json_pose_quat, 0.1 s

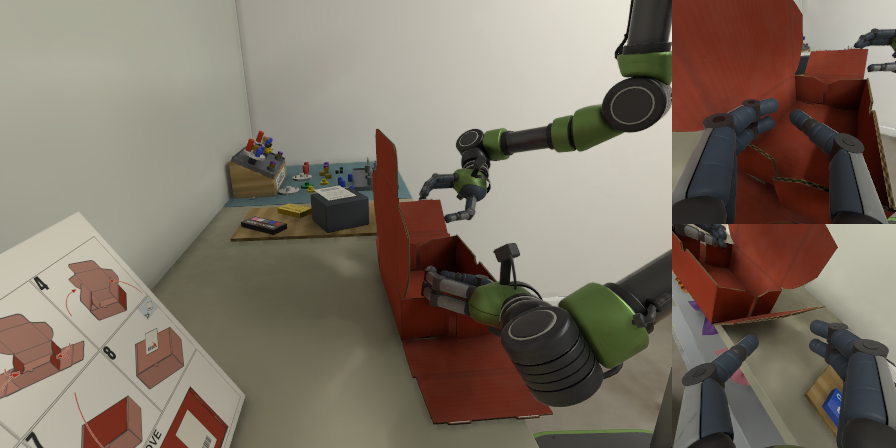R 432 -245 94, 76 61 -22, 62 -56 55, 56, tips 0 -37 145, 12 36 147, -12 36 147. L 491 69 83, 54 -84 -8, -83 -52 -18, 14, tips 0 15 145, 12 -15 146, -12 -18 146. Base. Camera 622 648 399, 4 -93 -35, -100 -2 -6
{"right": {"position": [0.432, -0.245, 0.094], "rotation": [0.025, -0.627, -0.466, -0.624], "gripper": 0.056, "thumb": [0.000, -0.037, 0.145], "index": [0.012, 0.036, 0.147], "middle": [-0.012, 0.036, 0.147]}, "left": {"position": [0.491, 0.069, 0.083], "rotation": [0.268, 0.610, -0.408, 0.623], "gripper": 0.014, "thumb": [0.000, 0.015, 0.145], "index": [0.012, -0.015, 0.146], "middle": [-0.012, -0.018, 0.146]}, "base": [0.000, 0.000, 0.000]}

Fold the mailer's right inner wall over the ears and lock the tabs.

{"right": {"position": [0.480, -0.239, 0.099], "rotation": [0.035, -0.624, -0.471, -0.622]}, "left": {"position": [0.490, 0.068, 0.078], "rotation": [0.268, 0.601, -0.406, 0.634], "index": [0.012, -0.014, 0.146], "middle": [-0.012, -0.017, 0.146]}}
